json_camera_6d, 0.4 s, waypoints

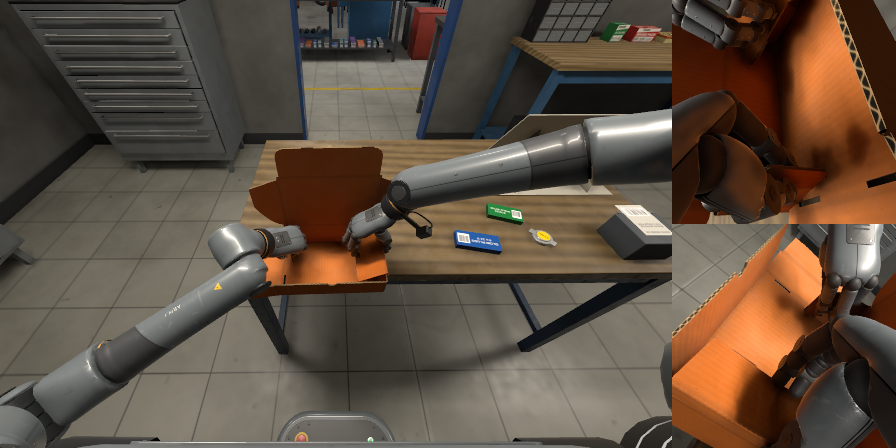R 78 65 647, 8 64 76, -100 6 6, 56, tips 17 1 123, 26 72 124, 6 74 124, -14 68 121. L -122 72 679, -18 25 95, -91 33 -25, 0, tips 13 -41 123, 24 -53 125, 6 -54 123, -14 -42 56. Base. Head 0 49. Camera 1392, 0 -66 -75
{"right": {"position": [0.078, 0.065, 0.647], "rotation": [0.003, 0.763, -0.647, -0.996, 0.056, 0.062], "gripper": 0.056, "thumb": [0.017, 0.001, 0.123], "index": [0.026, 0.072, 0.124], "middle": [0.006, 0.074, 0.124], "ring": [-0.014, 0.068, 0.121]}, "left": {"position": [-0.122, 0.072, 0.679], "rotation": [0.375, 0.911, -0.170, -0.910, 0.327, -0.254], "gripper": 0.000, "thumb": [0.013, -0.041, 0.123], "index": [0.024, -0.053, 0.125], "middle": [0.006, -0.054, 0.123], "ring": [-0.014, -0.042, 0.056]}, "base": [0.000, 0.000, 0.000], "head": [0.001, 0.850]}

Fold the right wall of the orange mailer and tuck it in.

{"right": {"position": [0.080, 0.064, 0.652], "rotation": [0.003, 0.759, -0.651, -0.997, 0.052, 0.057], "gripper": 0.035, "thumb": [0.019, 0.040, 0.118], "index": [0.024, 0.055, 0.119], "middle": [0.006, 0.065, 0.122], "ring": [-0.014, 0.069, 0.121]}, "left": {"position": [-0.120, 0.070, 0.685], "rotation": [0.375, 0.910, -0.178, -0.910, 0.325, -0.257], "gripper": 0.000, "thumb": [0.023, -0.079, 0.100], "index": [0.022, -0.030, 0.114], "middle": [0.006, -0.037, 0.113], "ring": [-0.014, -0.042, 0.056]}, "base": [0.000, 0.000, -0.001], "head": [0.002, 0.850]}
